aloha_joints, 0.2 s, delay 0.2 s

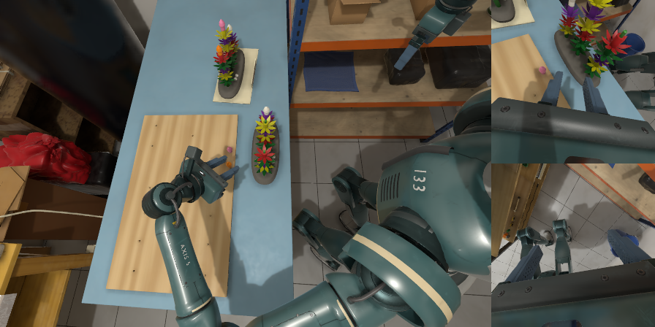R joints -8 121 34 125 -51 90 -133, 307 -282 200, 0 0 -100, 0 -100 0, 110. L joints 74 75 -65 98 -48 77 -64, 439 273 130, 6 -76 -64, -100 -9 1, 35. Torso joints 233. Base. Camera 234 335 681, 30 -17 -94, -68 -73 -9
[1.298, 1.315, -1.133, 1.718, -0.834, 1.346, -1.114, 0.32, -0.137, 2.110, 0.598, 2.179, -0.894, 1.579, -2.326, 1.00, 0.233, 0.000, 0.000, 0.000]

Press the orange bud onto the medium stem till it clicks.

[1.271, 1.231, -1.235, 1.541, -0.846, 1.308, -1.268, 0.32, -0.135, 2.111, 0.599, 2.177, -0.891, 1.582, -2.327, 1.00, 0.231, 0.000, 0.000, 0.000]
